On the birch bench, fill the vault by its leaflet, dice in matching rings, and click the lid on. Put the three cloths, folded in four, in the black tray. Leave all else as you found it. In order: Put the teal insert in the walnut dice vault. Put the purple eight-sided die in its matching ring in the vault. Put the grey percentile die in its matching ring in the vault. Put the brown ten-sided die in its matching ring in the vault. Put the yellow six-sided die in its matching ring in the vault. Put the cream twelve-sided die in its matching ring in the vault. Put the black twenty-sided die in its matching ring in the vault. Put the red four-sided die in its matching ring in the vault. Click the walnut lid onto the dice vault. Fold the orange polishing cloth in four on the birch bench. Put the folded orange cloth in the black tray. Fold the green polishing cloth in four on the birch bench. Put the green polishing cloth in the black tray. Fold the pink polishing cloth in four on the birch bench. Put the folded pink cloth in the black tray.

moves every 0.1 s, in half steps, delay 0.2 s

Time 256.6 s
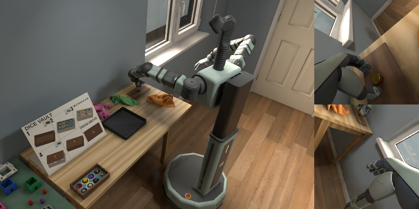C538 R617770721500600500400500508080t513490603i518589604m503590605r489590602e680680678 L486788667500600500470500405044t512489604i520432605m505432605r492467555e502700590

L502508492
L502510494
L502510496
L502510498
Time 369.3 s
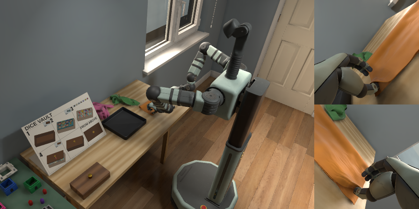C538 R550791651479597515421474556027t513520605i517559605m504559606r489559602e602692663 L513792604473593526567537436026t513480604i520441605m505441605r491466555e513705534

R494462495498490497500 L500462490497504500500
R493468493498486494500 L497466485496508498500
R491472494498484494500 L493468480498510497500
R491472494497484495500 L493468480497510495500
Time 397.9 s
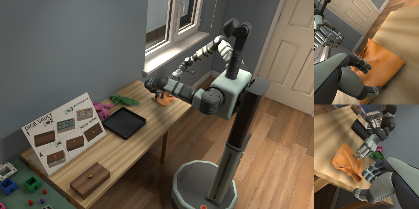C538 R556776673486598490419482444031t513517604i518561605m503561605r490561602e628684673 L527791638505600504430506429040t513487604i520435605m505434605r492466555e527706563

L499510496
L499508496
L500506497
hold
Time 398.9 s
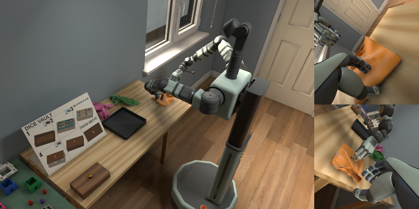C538 R556776673486598490419482444031t513517604i518561605m503561605r490561602e628684673 L527795638505600504430506429040t513487604i520435605m505434605r492466555e528710564

L500504497
L500504497
L502506496
L502504496
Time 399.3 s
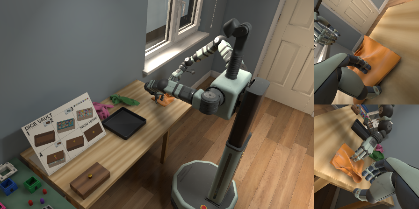C538 R556776673486598490419482444031t513517604i518561605m503561605r490561602e628684673 L527796638505600505430507429041t513487604i520434605m505434605r492466555e528711564

hold
hold
Lm500500501
Li500499500
Lt499500501
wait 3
Lt499498500i500501500m500501500
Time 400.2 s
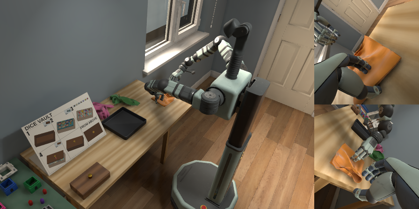C538 R556776673486598490419482444031t513517604i518561605m503561605r490561602e628684673 L527795638504600505430506429041t513487605i520434605m505434606r492466555e528711564

L503504498t499495500i500504500m500505500
L504504499500500500500t500492500i500508500m500508500
L506502501t500488500i500510500m500511500
L507502503t500493499i500505500m500506499
L508502501t500493499i500506500m500506499
L507502500i500502500m500502500
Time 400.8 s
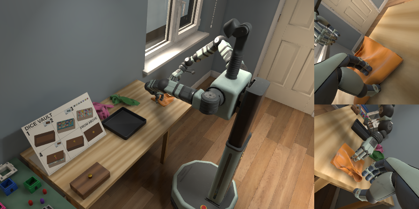C538 R556776673486598490419482444031t513517604i518561605m503561605r490561602e628684673 L528795639504600504430506429029t513482605i520441606m506441606r492466555e529711564

L508500501t500492498i500503499m500503499r500500499
L508502501t501488497i499505498m500505498r500500497
L508502501t501489497
L506500501
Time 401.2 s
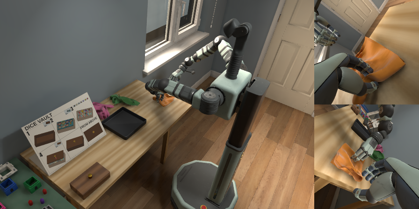C538 R556776673486598490419482444031t513517604i518561605m503561605r490561602e628684673 L529795640504600504430506429017t513476604i520446605m506446605r492466555e529711565

L504500499i500502500m499502500r500500498
L503502498t500497499r500500498
Lm500502500r500500498
Lt500498500r500500498
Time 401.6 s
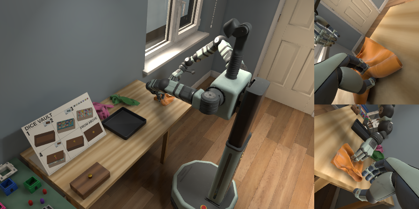C538 R556776673486598490419482444031t513517604i518561605m503561605r490561602e628684673 L530796641504600504430506429004t513467602i519450604m505451603r492466552e530711566

Lt500500501m500500501r500500498
Lt500502501i500499501r500499498
Lr500499499
Lt500502501m500499501r500499501
Li501499501r500500502
Lt500502501r500500503
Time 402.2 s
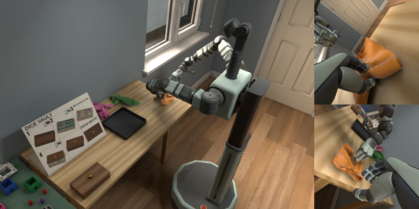C538 R556776673486598490419482444031t513517604i518561605m503561605r490561602e628684673 L530796641504600505430506429005t513469603i519451604m505452604r492465549e530711566

hold
L500498497t500498499i500500501m500501500r500501502
L502500496t500493498i500502499m500502499
L502502496t500491497i500503499m500504499r500500498
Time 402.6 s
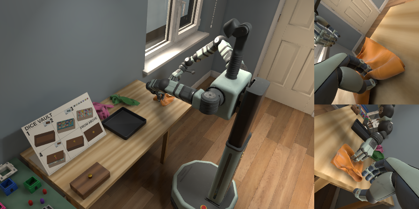C538 R556776673486598490419482444031t513517604i518561605m503561605r490561602e628684673 L530796641504600505430506429007t513471604i520451605m505452604r492465552e530711566

hold
hold
Lr500500498
Li499502499
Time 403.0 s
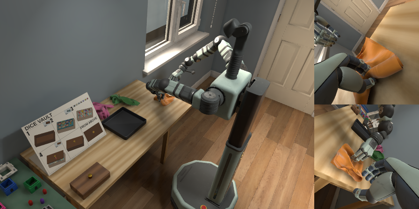C538 R556776673486598490419482444031t513517604i518561605m503561605r490561602e628684673 L530796641504600504430506429002t513468603i520453604m505453604r492466550e530711566

Lr500499498
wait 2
L501488494r500499499
L501474494
L498460494502498499500
L496452491
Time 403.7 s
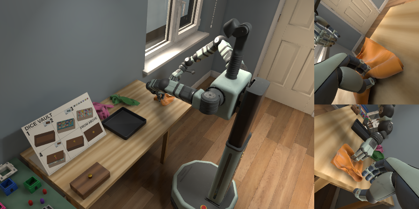C538 R556776673486598490419482444031t513517604i518561605m503561605r490561602e628684673 L530795641504600504430506429001t513467603i519453604m505454604r492464548e530710566

L494448487502496499500
L491448487502496499500
L489450484503496498500
L487452482503494498500
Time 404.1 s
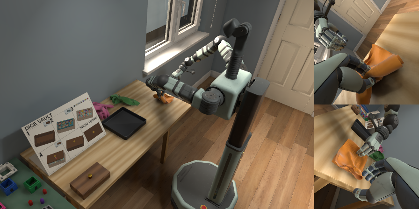C538 R556776673486598490419482444031t513517604i518561605m503561605r490561602e628684673 L529786640505600505431507428001t513467603i519453604m505454604r492464547e526702563

L485454482503494498500
L485452482503494498500
L483452480502494496500
L483452480502494496500
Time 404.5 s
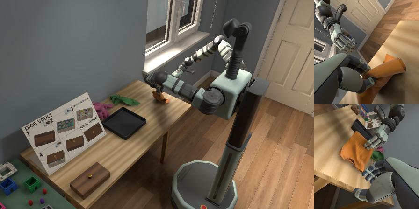C538 R556776673486598490419482444031t513517604i518561605m503561605r490561602e628684673 L526776637506600508434509425001t513467603i519453604m505454604r492464547e523694557

L485454479503494498500
L486456480503494498500
L489464484
L492474489502498499500
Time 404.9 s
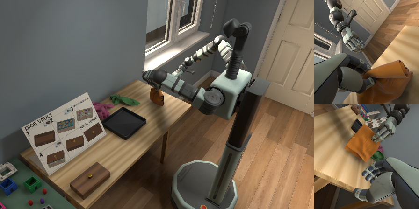C538 R556776673486598490419482444031t513517604i518561605m503561605r490561602e628684673 L523766633507599510438512422001t513467603i519453604m505454604r492464547e520687550

L495486493
L499494496500498500500
L500498497
hold
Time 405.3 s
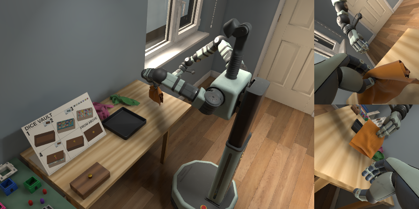C538 R556776673486598490419482444031t513517604i518561605m503561605r490561602e628684673 L521761631508599511440514421001t513467603i519453604m505454604r492464547e520684547

hold
hold
hold
hold
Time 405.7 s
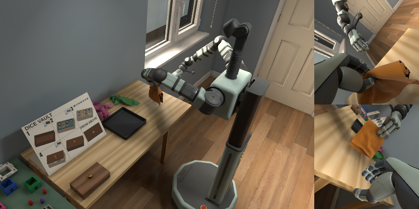C538 R556776673486598490419482444031t513517604i518561605m503561605r490561602e628684673 L520761631508599511440514421001t513467603i519453604m505454604r492464547e520683547

hold
hold
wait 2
L494496492500496500500
L488492486500490500500
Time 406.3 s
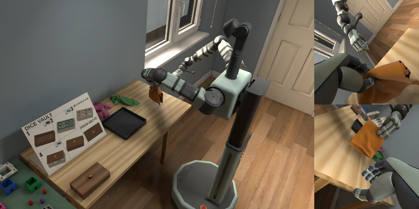C538 R556776673486598490419482444031t513517604i518561605m503561605r490561602e628684673 L520761631508599511440513421001t513467603i519453604m505454604r492464547e520683547

L481488479500486500500
L477486477500482500500e489496471
L473484475500480500500
L474484474498480501500
